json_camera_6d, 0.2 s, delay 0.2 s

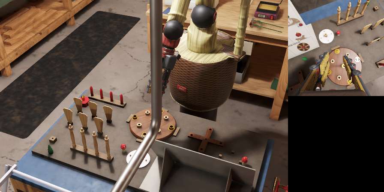R 46 -21 1598, -27 90 33, -71 -42 57, 40. Base. Camera 1245, -3 -78 -62
{"arm": {"position": [0.046, -0.021, 1.598], "rotation": [-0.654, 0.081, -0.752, -0.706, -0.420, 0.569], "gripper": 0.040}, "base": [0.000, 0.000, 0.000]}

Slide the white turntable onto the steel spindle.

{"arm": {"position": [0.025, 0.035, 1.584], "rotation": [-0.437, 0.158, -0.886, -0.882, -0.268, 0.387], "gripper": 0.040}, "base": [0.000, 0.000, 0.000]}
